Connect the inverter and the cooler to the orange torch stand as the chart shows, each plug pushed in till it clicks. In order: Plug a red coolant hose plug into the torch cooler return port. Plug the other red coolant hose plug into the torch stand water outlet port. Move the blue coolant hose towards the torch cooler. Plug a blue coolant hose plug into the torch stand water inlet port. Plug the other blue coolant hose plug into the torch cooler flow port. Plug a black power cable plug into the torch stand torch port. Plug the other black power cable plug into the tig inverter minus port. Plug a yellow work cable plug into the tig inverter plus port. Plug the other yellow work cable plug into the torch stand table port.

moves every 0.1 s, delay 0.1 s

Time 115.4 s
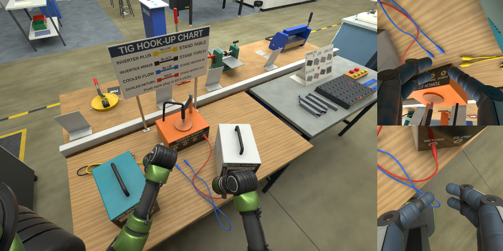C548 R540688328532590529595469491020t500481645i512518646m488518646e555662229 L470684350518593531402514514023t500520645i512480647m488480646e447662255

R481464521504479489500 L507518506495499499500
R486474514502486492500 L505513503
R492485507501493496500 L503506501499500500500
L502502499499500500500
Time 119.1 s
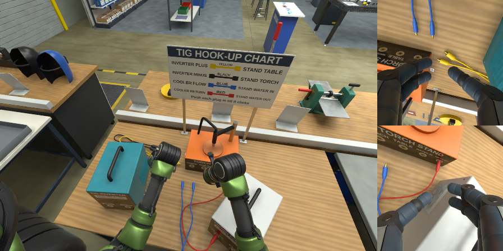C548 R534676336536584541589456514023t500479645i512519647m488520646e551662242 L473691352518595525402515512023t500520645i512480647m488480646e449662259

R505503501503480490500 L506514499
R507503502504475487500 L508518500499501502500
R509504503504471485500 L510522500499501502500
R509504504504469484500 L512523500498501502500
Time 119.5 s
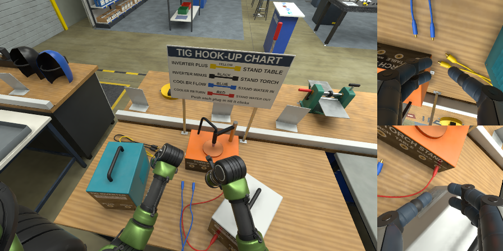C548 R535677337535579551580447529023t500479645i512519647m488520646e553662240 L475695352517596524402514512023t500520645i512480647m488480646e450662260

R510504504504468483500 L512524501498500502500
R510503504503468484500 L512524501499500502500
R510503504503468484500 L511524500499500502500
R509503504502468484500 L511523500499500502500
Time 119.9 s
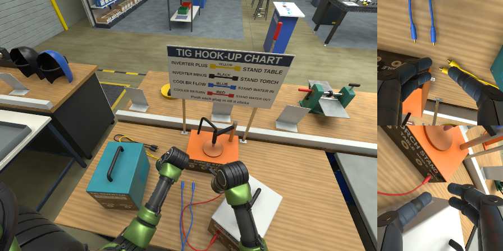C548 R538678339527570566552432551023t500479645i512519647m488520646e554662235 L478704352514597522402512513023t500520645i512480647m488480646e451661261

R509502505502467483500 L511523501499500502500
R509501505501467483500 L511523501498500502500
R510501506500468484500 L511523501
R510501506499468484500 L511522501499500501500
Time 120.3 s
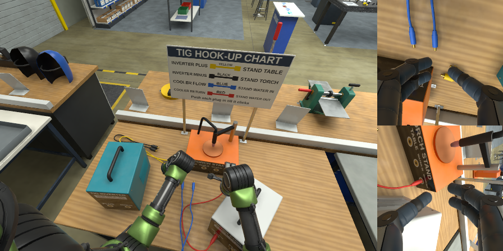C548 R541679341512565575516424563023t500479645i512519647m488520646e555662233 L482712353512597520401509513023t500520645i512480647m488480646e452661263

R510501506499468484500 L511522500499500501500
R511500506498468484500 L510522500499500501500
R511500506497468484500 L510521500499501501500
R511500506496470485500 L509518500499501501500
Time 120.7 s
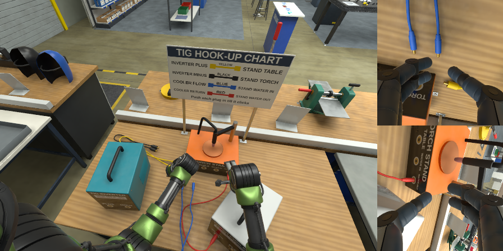C548 R545679344493566575472426562023t500479645i512519647m488520646e554662234 L487721353510598519401508512023t500520645i512480647m488480646e455660267

R509501506495474486500 L508516500499501501500
R507501504496480489500 L505512500499500501500
R505501502497486492500 L503508500
L502504499
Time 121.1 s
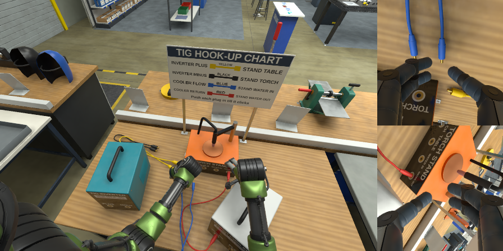C548 R548680346482571568444436553023t500479645i512519647m488520646e554662238 L489726354509598517401507513023t500520645i512480647m488480646e457660269

hold
R500499499
L499499499
hold
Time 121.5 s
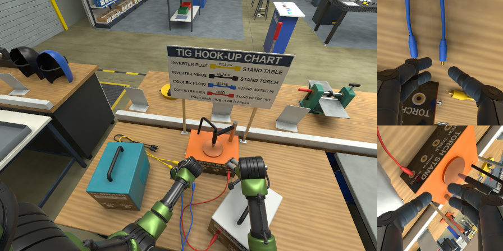C548 R548680346481572566440438551023t500479645i512519647m488520646e554662239 L490727354509598517401507513023t500520645i512480647m488480646e457660269

hold
hold
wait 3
L499506500499498501500
L499514500499496502500
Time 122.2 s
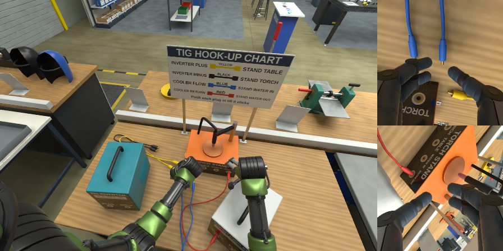C548 R549680346481572566441438551023t500479645i512519647m488520646e554662239 L489728354509598517401507512023t500520645i512480647m488480646e457660269

L500524501498494502500
L501530501498494503500
L501530501498495502500
L500526499
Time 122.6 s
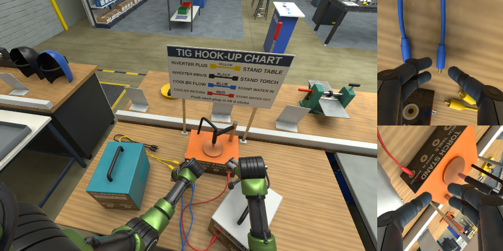C548 R549680346481572566441438551023t500479645i512519647m488520646e554662239 L489737354504599515400504506023t500520645i512480647m488480646e460658274

L499519498
L499512498
hold
L500502499
